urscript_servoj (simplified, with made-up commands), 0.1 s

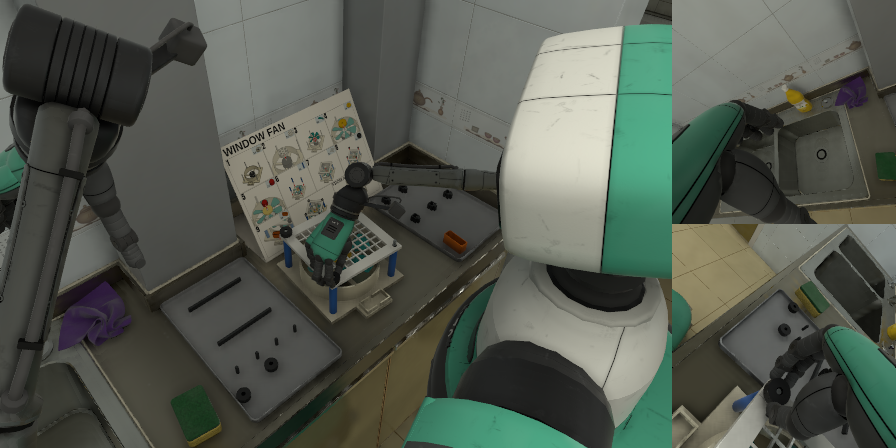R joints 17 53 -28 94 90 -70 -72, 404 -256 908, 1 1 -100, 12 99 1, 20, tips 14 28 124, 25 62 126, 6 63 125, -9 40 64, -21 39 58. L joints 95 44 -46 110 73 -115 53, 425 173 1387, 0 0 -100, -100 0 0, 96, tips 15 12 123, 21 -106 124, 4 -106 125, -13 -107 122, -28 -104 102. Torso joints 393. Base. Camera 59 356 1719, 35 -64 -69, -87 -49 1
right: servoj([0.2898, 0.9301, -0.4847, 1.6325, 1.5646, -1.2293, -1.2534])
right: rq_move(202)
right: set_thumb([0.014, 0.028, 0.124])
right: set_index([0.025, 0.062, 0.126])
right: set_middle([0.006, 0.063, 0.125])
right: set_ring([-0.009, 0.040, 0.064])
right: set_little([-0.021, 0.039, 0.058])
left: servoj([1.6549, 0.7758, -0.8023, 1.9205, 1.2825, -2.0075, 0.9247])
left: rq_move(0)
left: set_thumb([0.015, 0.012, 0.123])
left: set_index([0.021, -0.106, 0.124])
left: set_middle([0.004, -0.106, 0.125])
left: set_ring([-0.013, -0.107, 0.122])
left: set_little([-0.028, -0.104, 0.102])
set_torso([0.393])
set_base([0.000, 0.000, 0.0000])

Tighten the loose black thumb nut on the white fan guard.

right: servoj([0.1056, 1.0224, -0.4075, 1.8142, 1.4091, -0.9378, -0.7836])
right: rq_move(242)
right: set_thumb([0.019, 0.057, 0.114])
right: set_index([0.022, 0.047, 0.121])
right: set_middle([0.005, 0.051, 0.120])
right: set_ring([-0.009, 0.040, 0.061])
right: set_little([-0.021, 0.039, 0.055])
left: servoj([1.6546, 0.7770, -0.8017, 1.9215, 1.2828, -2.0075, 0.9244])
set_base([0.000, 0.000, 0.0004])
